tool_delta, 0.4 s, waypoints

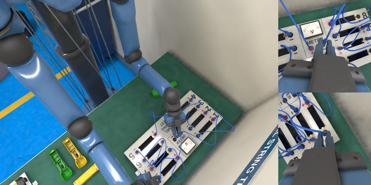R 78 909 -17, 52 83 20, 36 1 -93, 11. L 190 901 196, 18 74 -64, -96 0 -28, 12. Base. Camera 1011, -1 90 44, 100 1 0

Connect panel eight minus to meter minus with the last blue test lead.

R495498525500500500489 L479500523500500500488 B500500500
